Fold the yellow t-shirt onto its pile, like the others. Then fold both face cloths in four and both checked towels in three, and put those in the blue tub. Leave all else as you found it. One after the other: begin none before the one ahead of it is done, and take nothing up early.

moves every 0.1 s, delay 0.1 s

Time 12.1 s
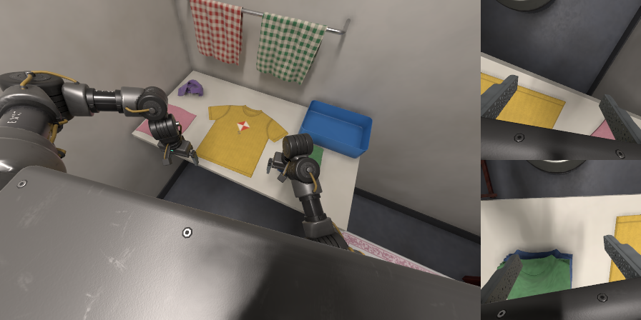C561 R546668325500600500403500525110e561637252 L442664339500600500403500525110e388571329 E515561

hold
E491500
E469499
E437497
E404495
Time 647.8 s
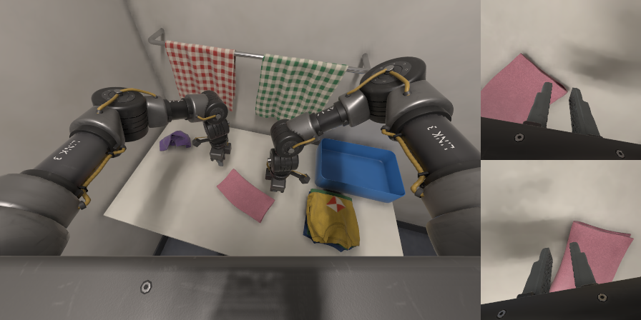C556 R537663326505600507484508402025e581556330 L482664356500600501517499599025e433570328 E500556

R500500485 L500500486 B515500500
R500500484 L500499485 B515500500
R500500485 L500500485 B514500500
R500500487 L500500486 B513500500
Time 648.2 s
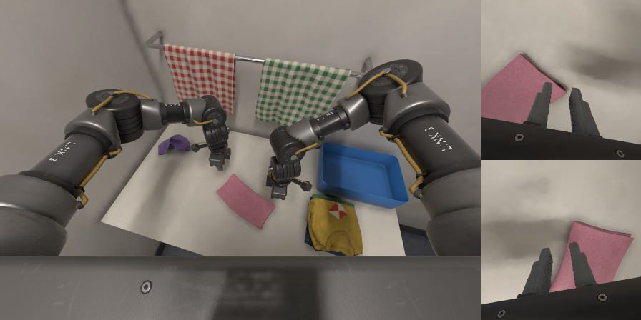C556 R537664319505600507484507402025e580557330 L482664349500600501516499599025e430571328 E500556

R500500488 L500500487 B513500500
R500500489 L500500490 B511500500
R500500492 L500500492 B508500500
R500500493 L500499493 B506500500
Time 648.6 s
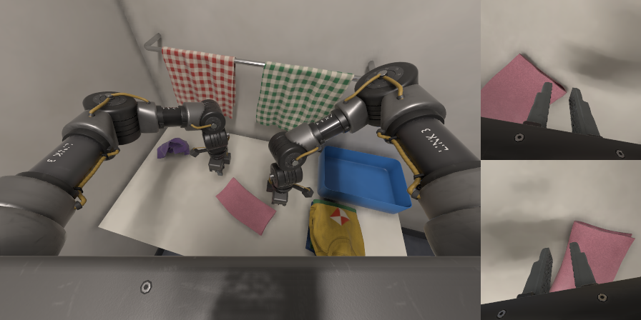C556 R538664315505600507484507402025e579558330 L482664344500600501516499599025e428572327 E500556

B504500500
R500499498
hold
L500500499
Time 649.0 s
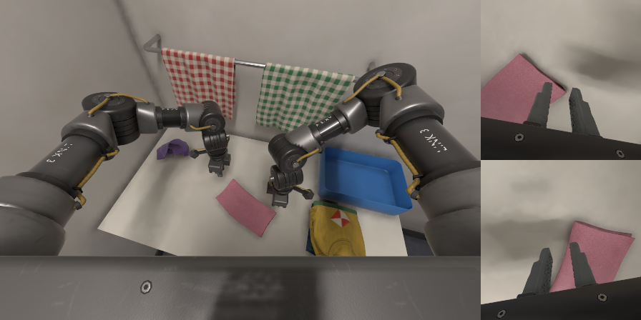C556 R538664314505600507484507402025e579559330 L482664344500600501517499599025e428572327 E500556

hold
hold
L500500500500500500503
R499500501500497500500 L499500499500498500500
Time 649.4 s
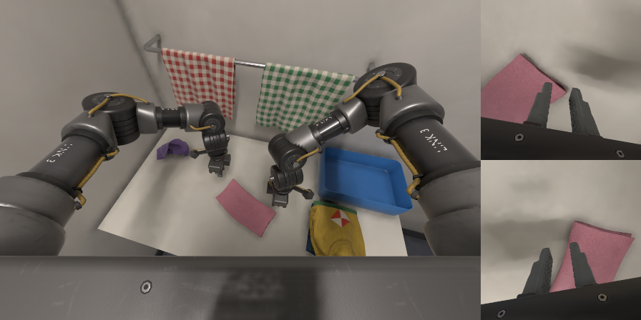C556 R538663314505600507484507402025e579559330 L482664344500600501517499599028e428572327 E500556

R498500503500494500503 L498500498499495500500e499495501
R496500506500492501500 L497500496499492499500e498492502
R494500507500489501500 L497500495499490499500e497491502
R492500509500486501500 L496500494498488499500
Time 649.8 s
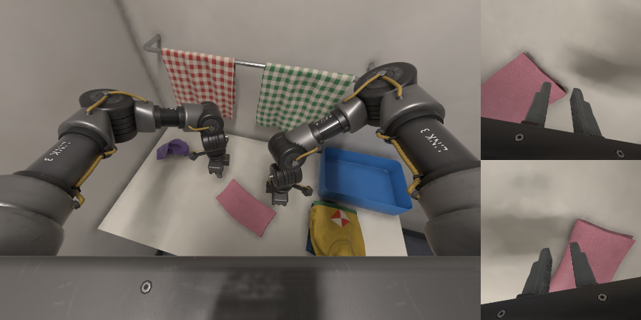C556 R536664316504600507496507400028e579558330 L481664342501600499506500600028e427570328 E500556

R490501510500485501500 L496500494498487499500
R488501511500485501500 L496501494498487499500
R487501511500485501500 L496502494498487499500
R486501512501485501500 L497502493498486499500
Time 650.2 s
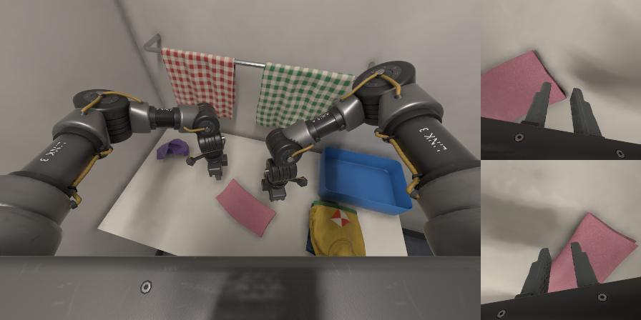C556 R531664321501600507519507402028e577558331 L479664340503600497486503599028e423571327 E500556

R485502512501485501503 L497502492498486499503
R484502512500484502500 L498502493498487499500
R483502512500484502500 L498502493498487499500
R482503512500485501500e486498501 L498503492499486499500
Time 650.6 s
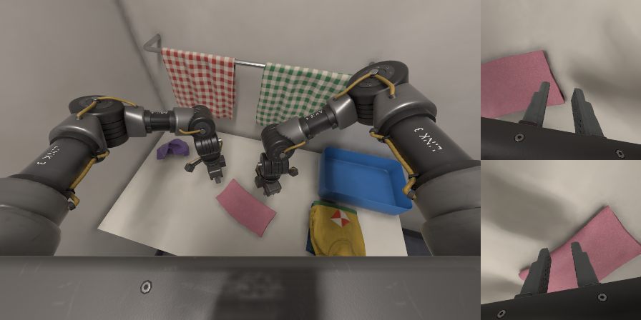C556 R524665326497600507541508409031e574558331 L478665337505600495466507594031e420574326 E500556

R481503512500485501500e484497501 L498503492499486499500
R480503513498486501500 L498503492499487497500
R480504513495488501503 L498505492500487496503
R477507513492488501500 L500508491502487495500
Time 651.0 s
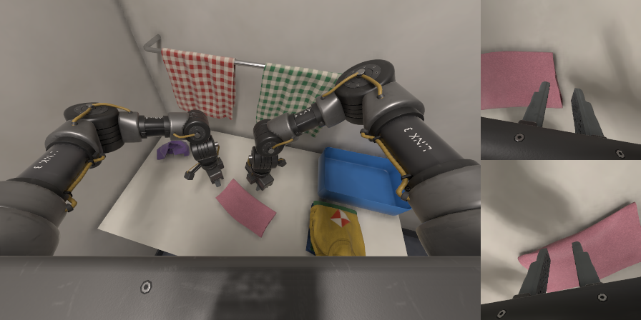C556 R516667332495600503559505419034e567558331 L477667333510599496448509585031e415578323 E500556

R475510514490489501500e479518497 L502510490503487494505
R473514514489489500500 L503512490503488494500
R472515514489489500503 L504515490502488494500
R472514514490490500500e455523487 L505515490502488494500
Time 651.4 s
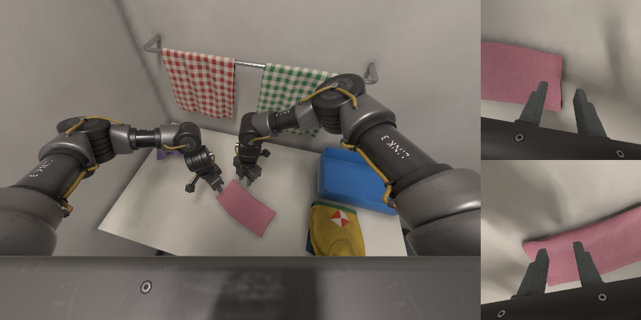C556 R504672338495599485572493431037e552566329 L478672329519598502433511574036e408585318 E500556

R474514513492492500500e453527483 L505514491503490494500
R480511510494494501500e456522483 L504510493502492496500
R485508507496496501500 L503507494501494497500
R493504505498498500500 L502504497
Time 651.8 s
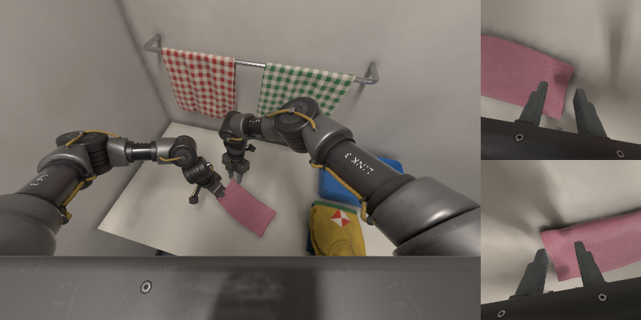C556 R495677342496597474579487440037e534575321 L480677326524597508425514565036e405591314 E500556

R498501502
hold
hold
hold
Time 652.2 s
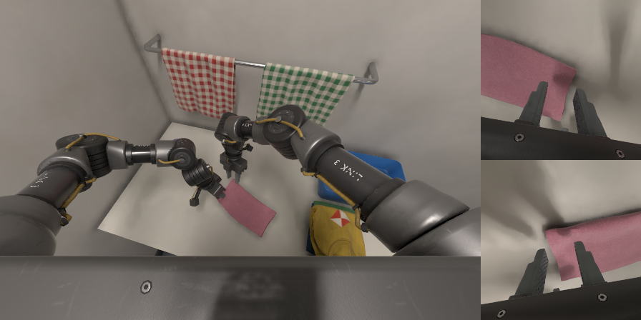C556 R494677342497596474579486440037e531576320 L480677326525597508425514565036e405592314 E500556

hold
hold
Re501496502
hold
R500505500 L501506500
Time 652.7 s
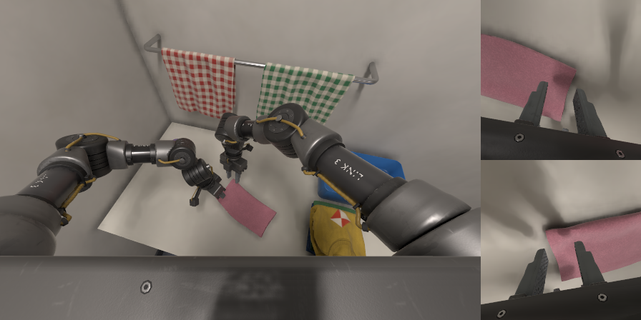C556 R494677342497596474579486440037e532575320 L480677326525597508425514565036e405592314 E500556

R500514500 L501515499
R499521500 L501520498501500500500e502510495
R498522501 L501521499e502509495
R499515501 L500515500
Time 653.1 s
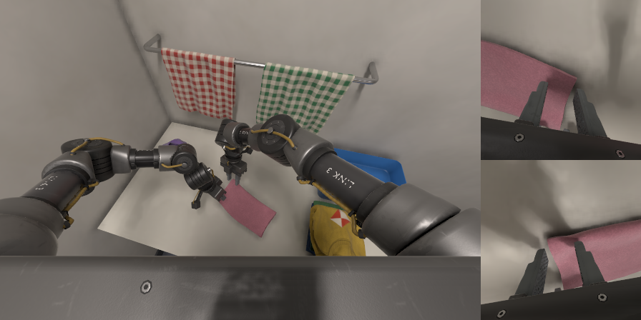C556 R494685343497596474579486440037e526583315 L481685325525597509425513565036e406596312 E500556

R500506500501499500500 L500507500
L501501500
hold
L500500500500500500503
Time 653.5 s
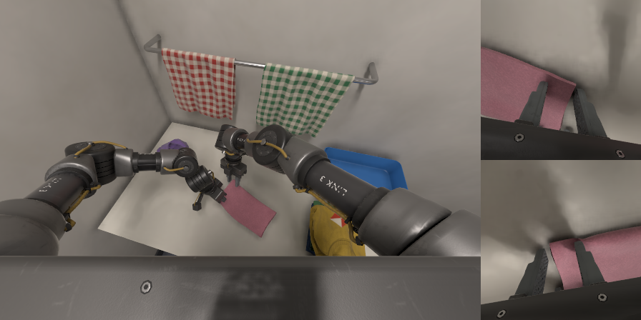C556 R494687343497597474579487441037e525584314 L481687325525597509425513565036e406597312 E500556

R500501500 L500501500500500500503
R500502500 L500502500500500500503
R500503500 L500502500
R500503500 L500502500
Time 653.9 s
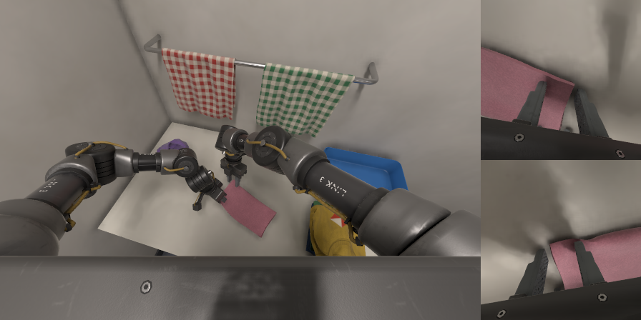C556 R494687343497597474579487441037e525585313 L481687325525597509425513565039e406597312 E500556

R500503500 L500503500
R500503500500501500495 L500503500500500500493
L501503499499500499500
R502503499499500500490 L502503499499500499488
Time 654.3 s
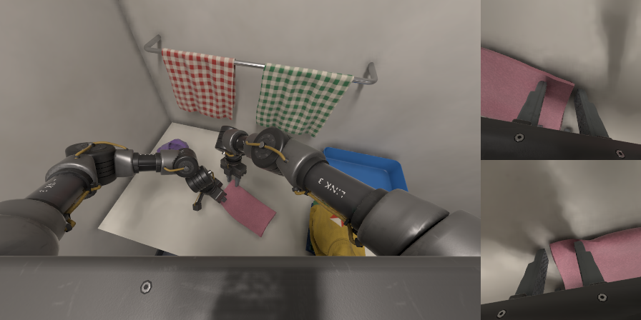C556 R493688343497597475579487440031e525586313 L481687326525596509425513565039e406597312 E500556

R503503498 L502503498499500498500
R504503497500500500495 L504502497498501498494
L503503497
R504503497499500499494 L503503497499500499495
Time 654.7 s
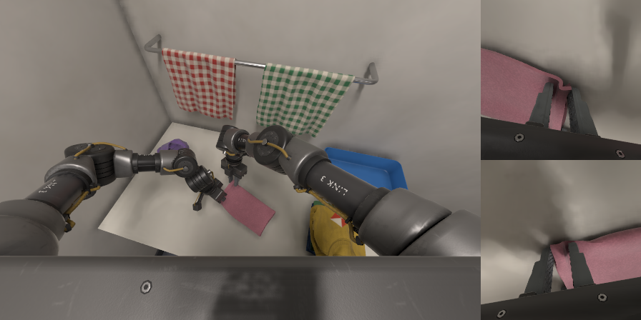C556 R494688343496597475579488440022e527585314 L482688325527596507426516565022e406597311 E500556

R504503497 L503503497498500498500
R503503497500500500495 L501503498498501499494
R503503497 L501503498499501499500
R503503498500500500496 L502503498499500499496
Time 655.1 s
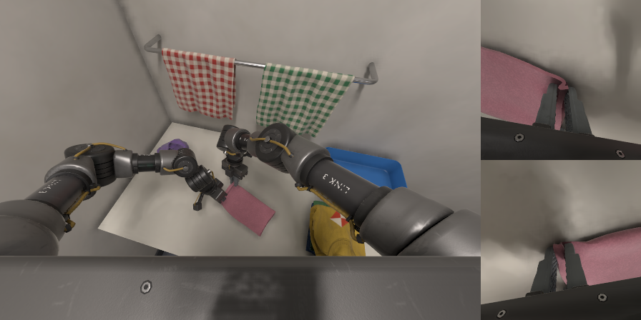C556 R495688342497597475579487440012e528584316 L483687324529596506426518565012e406598311 E500556

R503503498 L502503497499500499500
R503503498500500500495 L501504497499501499495
R504503498500500500495 L501504497498501499495
R504503498499500500495 L502504497498500499500
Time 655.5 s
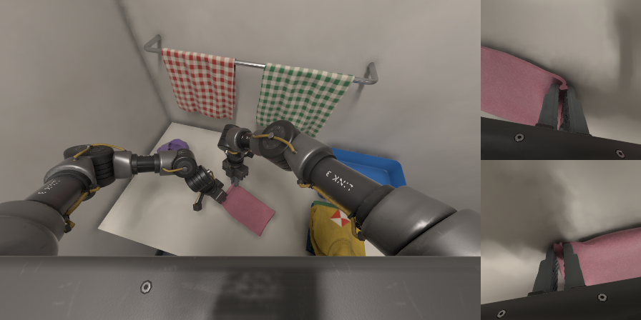C556 R496688341497597475579487440009e530583317 L483687324531595504427521565008e405598311 E500556

R503503498499500500495
R502503499500500500500 L500503498
hold
hold
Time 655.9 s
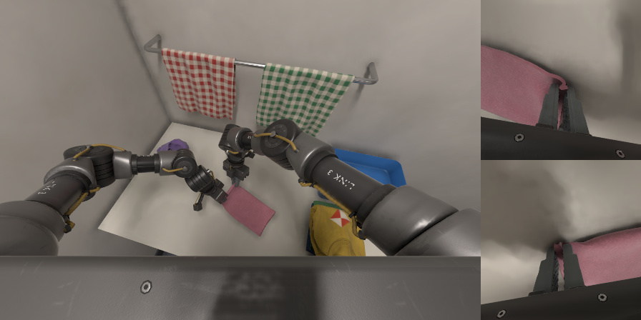C556 R496688341497597474579487440008e530583317 L484687323532595504427522565008e405598310 E500556

R501503499
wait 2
R502500499 L500500499500500501500
R503496498 L500496498501500502500
R504490497499500499500e509494506 L501491498502500504500
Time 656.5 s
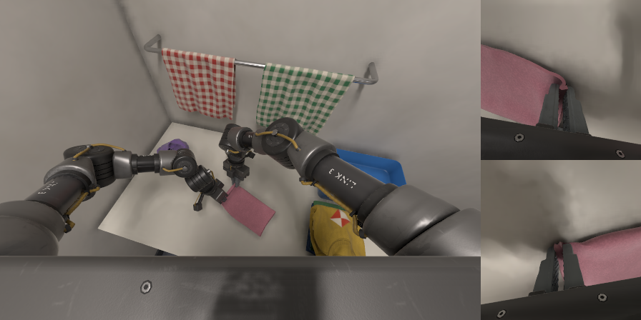C556 R497687340497597474579487440008e532582318 L484686323531595504427521565008e405598311 E500556

R505485497e511491508 L502486497502499505500
R506482495 L503483495502499504500
R508480494500500501500 L505481495502499503500
R509481493501500502500 L507481493502500503500
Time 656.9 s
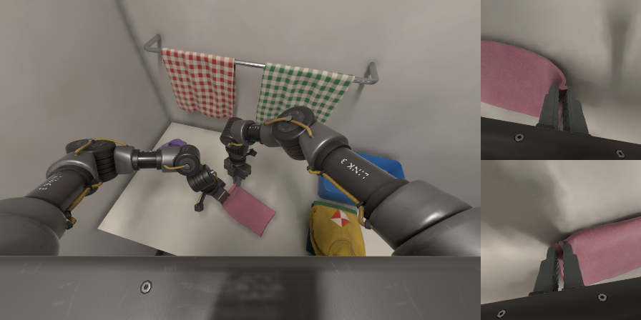C556 R499680338497596474579486440008e540577323 L485679321526596508425515565008e408595314 E500556

R510481493502500502500 L509481492502500503500
R511482491502501502500 L511483491502499503500
R512483490502501502500 L512485489502499503500
R513486489501501503500 L512486488
